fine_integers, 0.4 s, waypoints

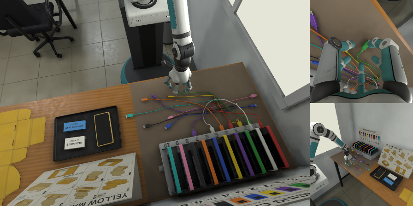R 551 90 856, 12 1 -99, 22 97 3, 61, tips 0 -39 147, 37 -12 147, 23 31 146, -23 31 147, -37 -12 147. Base. Camera 929 -98 1599, -38 6 -92, 20 98 -2
55090,8968,85593,3441,30044,310,6108,0,-3887,14655,3702,-1223,14677,2255,3090,14634,-2259,3117,14660,-3693,-1168,14656,0,0,0

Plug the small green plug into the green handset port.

55227,9002,83776,3543,30015,318,6154,0,-3899,14645,3740,-1184,14680,2300,3127,14663,-2272,3121,14655,-3595,-1153,14643,-3,2,1
